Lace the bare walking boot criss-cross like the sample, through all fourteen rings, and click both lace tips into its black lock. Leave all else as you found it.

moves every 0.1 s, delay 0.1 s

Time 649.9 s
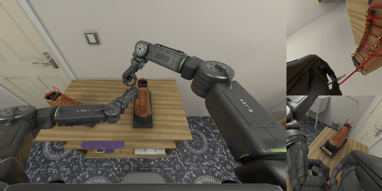C550 R485603352513595472402517513000t514533591i516543592m505538554r492536548l482534544e554556310 L486611353483521596401499483000t515469590i516454591m505463557r492466551l482467546e401580288 E500550

hold
Lm500499498r500499498l500499499
Rt501503498i501498498m500500501r500500501l500500501
Rt500498499i499505499m500500502r500498503l500499503
Rt500494499i499509499m500500505r500499504l501498504
Rt500493500i498510500m500500505l501499505
Ri499506501r500500502 Lr499499499l500499499
Rr500500502
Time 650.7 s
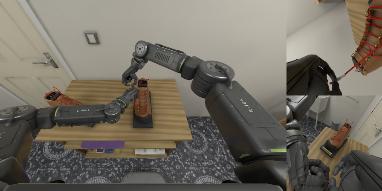C550 R485603352513595472402517513003t515528590i515551591m505537559r492534552l482533548e554556310 L486611353484521596401499483000t515469590i516454591m505462554r492466549l482466545e401580288 E500550

Rm500500501l500500501
Rm500500501r500500502
hold
Rm500500501
hold
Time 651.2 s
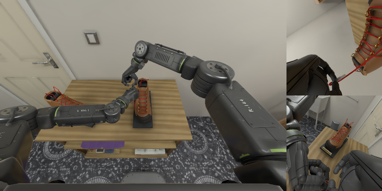C550 R485603352513595472402517513007t515526590i515553592m506537561r492534555l482533550e554556310 L486611353483521596401499483000t515469590i516454591m505462554r491465548l482465544e401580288 E500550

Rm500499501
hold
hold
hold
hold
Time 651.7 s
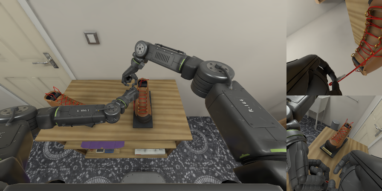C550 R485603352513595472402517513007t515526590i515553592m506537562r492534555l482533550e554556310 L486611353483521596401499483000t515469590i516454591m505462554r491465548l482465544e401580288 E500550

hold
hold
hold
hold
hold
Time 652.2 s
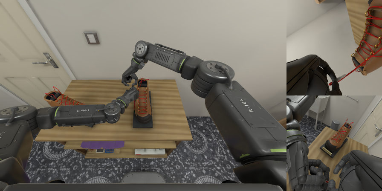C550 R485603352513595472402517513007t515526590i515553592m506536562r492534555l482533550e554556310 L486611353483521596401499483000t515469590i516454591m505462554r491465548l482465544e401580288 E500550

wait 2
R504495500 L500501500500500496500
R507491502 L500502502499499492500
R511489505502502501500e507491500 L499503504499499487500e499508495
R513490506504505501500e514491500 L498503505499499485500e499510493
R516493506507509501500 L497504505500499483500e499513491
R517498504510512501500 L497504505500498482500e501515490
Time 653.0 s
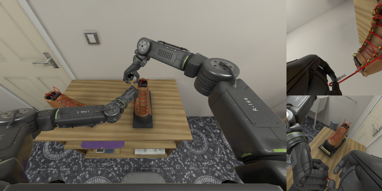C550 R488600354511596474403516516007t515526590i515553592m506536562r492534555l482533550e557553310 L485612355486524596402513482000t515469590i516454591m505462554r491465548l482465544e400583286 E500550

R518502503512514501500 L498505505499498481500e502516490
R517505502514516502500 L498505506499498480500e503516491
R517506502514517502500 L497505506500499480500
R517506502515518502500 L496505506500498480500
R517507502514518502500 L496505506499498481500
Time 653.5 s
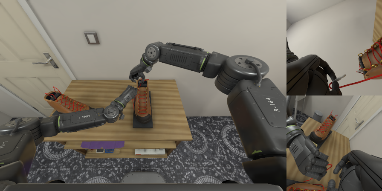C550 R495602357506599490409509539007t515526590i515553592m506536562r492534555l482533550e573550308 L484615358491529595411540479000t515469590i516454591m505462554r491465548l482465544e400590281 E500550

R516507501514517502500 L497505506499498481500
R516507501514517502500 L497505506499499481500
R516507502514517502500 L497505506500498480500
R516507502515518502500 L496505506499498480500
R515508502515518502500 L497505506498498481500e509509499
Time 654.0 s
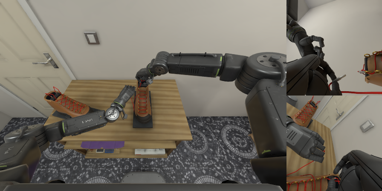C550 R502605359503599511423496563007t515526590i515553592m506536562r492534555l482533550e583546304 L482617361498533594427565476000t515469590i516454591m505462554r491465548l482465544e403596278 E500550

R515507502515518502500 L498506506497498482500e508507501
R514507502515517502500 L498508506495498482500
R512509502515516504500 L499510506492498483500
R509511501515514507500 L499510506490498484500
R504513500515511510500 L499511506489498485500
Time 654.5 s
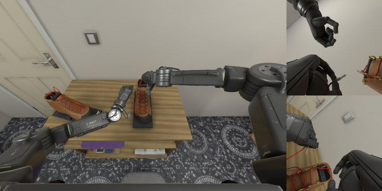C550 R509609361506595532442477579007t515526590i515553592m506536562r492534555l482533550e589554302 L481621365506539592450581469000t515469590i516454591m505462554r491465548l482465544e406600277 E500550

R500514499515507513500 L500512506487499486500
R497517498515505515500 L500513506487499486500
R495518497515504516500 L500513506486499486500
R494519497515503517500 L500513505487499486500
R493520497515503517500e496542486 L500512506487498486500
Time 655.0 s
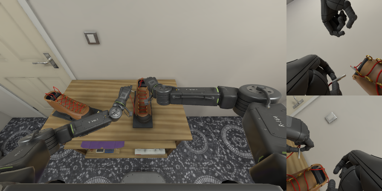C550 R509615362493585552460450577006t515526590i515553592m506536562r492534555l482533550e591571298 L481627368514554583469582452000t515469590i516454591m505462554r491465548l482465544e409602277 E500550

R493520497516503517500e493541485 L500512506487499486500
R493520497516503517500 L500512506486499486500
R493520497516503517500 L499513506486499486500
R492520498515503517500 L500513506487498486500
R492520499514502515500 L501512506488498487500e506500506
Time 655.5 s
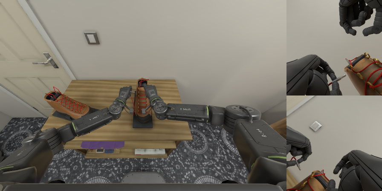C550 R505623362476566571480425563006t515526590i515553592m506536562r492534555l482533550e588589291 L482634370526566570487574435000t515469590i516454591m505462554r491465548l482465544e411603278 E500550

R492519502513502513500 L503511506490499489500e507499507
R491518506510501510500 L505510506492499491500
R491516510506501507500 L508509506494500494500
R492514513 L510506505496500496500
R493511513 L510504504
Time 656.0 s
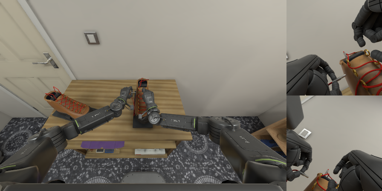C550 R501632364468548582497413549006t515526590i515553592m506536562r492534555l482533550e578601287 L484640373536571560500565424000t515469590i516454591m505462554r491465548l482465544e414604280 E500550

R495507510 L509502502
R497504507 L507501501
R499502503 L504500500500500500500
R499500501501500500500
hold
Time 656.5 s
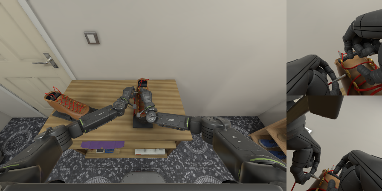C550 R499635369467547582498413549006t515526590i515553592m506536562r492534555l482533550e572602288 L487641375537572559501563423000t515469590i516454591m505462554r491465548l482465544e418605281 E500550

hold
hold
R500501500500499501500 L500499498500495501500
R500502502500498501500 L501499498501490502500
R499503504499497502500 L502499497501487503500
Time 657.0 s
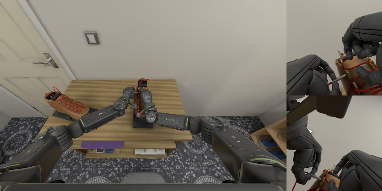C550 R498636369467546582498412548006t515526590i515553592m506536562r492534555l482533550e572602288 L487641375535572560503563423000t515469590i516454591m505462554r491465548l482465544e418605281 E500550

R499503505499496502500 L503499497501487504500
R499504505500496503500 L505499498501490503500t501497500i500504498
R498504505500496503500 L506499499
R498504505500496503500 L506499499
R498504505500496502500
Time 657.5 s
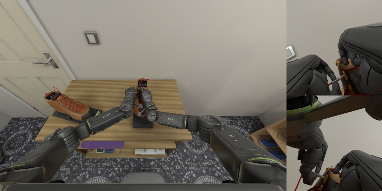C550 R497638372460545580499413549006t515526590i515553592m506536562r492534555l482533550e570602289 L488641375523572565512565425000t515469591i516455591m505462554r491465548l482465544e423608281 E500550

R499503504500497502500 L502499499
R499502503500498501500
R499500501500499501500
hold
hold
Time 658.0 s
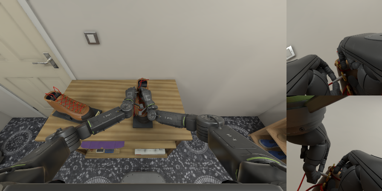C550 R497639374456544578499413549006t515526590i515553592m506536562r492534555l482533550e568601290 L489641375523572565512565425000t515469591i516455591m505462554r491465548l482465544e424608281 E500550

hold
R501500499 L502499498
L504499498
R500500500500499500500 L505499498e504498504
R500500500 L506499499
L505499499
hold
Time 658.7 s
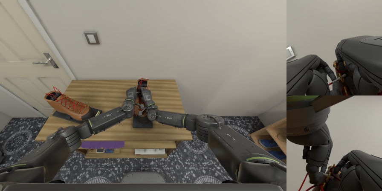C550 R497639374456544578499413549006t515526590i515553592m506536562r492534555l482533550e567601291 L491641374523572565512565425000t515469591i516455591m505462554r491465548l482465544e425608282 E500550

L502499499
L501499499
Lt500496498
hold
hold
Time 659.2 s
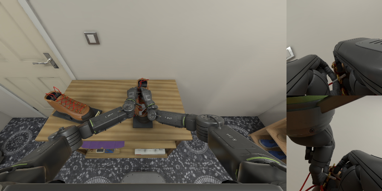C550 R497639374456544578498413549006t515526590i515553592m506536562r492534555l483533550e567601291 L492641374523572565512565425000t515469591i516455591m505462554r491465548l482465544e426608283 E500550

R500500501t500504500i501495500
hold
Ri501494500
R500500501t500503500i500494500
Ri500495499
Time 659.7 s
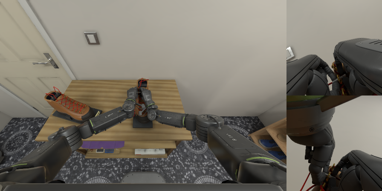C550 R497639374456544578498413549001t515529590i516548592m506536562r492534555l483533550e567601291 L492641374523572565512565425000t515469590i516455591m505462554r491465548l482465544e426608283 E500550

Rt500503500i501495499
Rt500504500i501495499
Rt500501499i500498499
Rt501505497i501495497m500500498r500500498l500500499 Lt500498499i500501499m500500501r500500501l500500501
Rm500500497l500500498 Lt500502500i500496500m500500502l501502503
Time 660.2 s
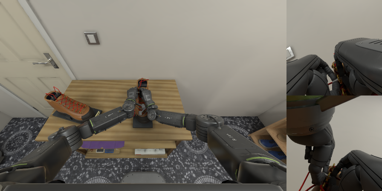C550 R497639374456544578498413549000t515531591i516543592m506536562r492534555l483533549e567601291 L492641375523572565512565425000t515469590i516455591m505462554r491465548l482465544e426608283 E500550

Rr500500498 Lt500505500i499493500m500500505r500500504l500501503
Rm500500497r500500498l500500498 Lt500505500i499493500m500501504r500501504
Rr499500498l500500498 Lt500504500i499496500m500500505l500500501
Rm500500497r499500498 Lt500501500m500500502r500500502l500500501
Lm500500502r500500502l500500501
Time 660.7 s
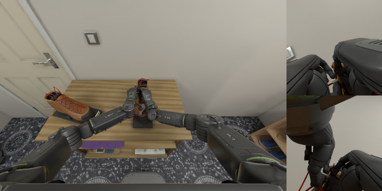C550 R497639374456544578498413549000t515531591i517543592m506537558r492534552l483533546e567601291 L492641374523572565512565425006t514474590i515447591m505463560r491466552l482466547e426608283 E500550

Rm500500498r500501498l500501498 Ll500500501
Lm500500501l501500501
Lm500500501r500500501l501500501
Rm500501499r500501499
R500500499500501500500 Ll500500501
R502500499500503499500 L498497497
R504499498500506498500 L497495495499499500500
R506498497501509497500 L495492494497499500500
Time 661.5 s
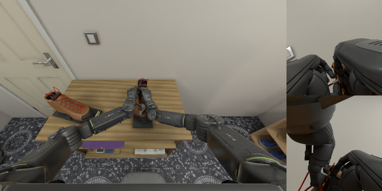C550 R497640374457545578498413549000t515531591i517543592m506537554r492535549l482534544e567601290 L492641374523572565512565425006t514474590i515447591m505463562r491466555l482467549e426608282 E500550

R507498496501511496500t500504499i500496498e499503498 L494489493494500500500
R509498496501511495500t500503499i500497498m500500501r500500501l500500501 L493487494489500500500
R509497496500510496500m500499502 L493487495486500500500
R509497497500507497500r500499501 L495489496487500500500
R509497497500504499500r500499501l500500501 L496492497490500500500
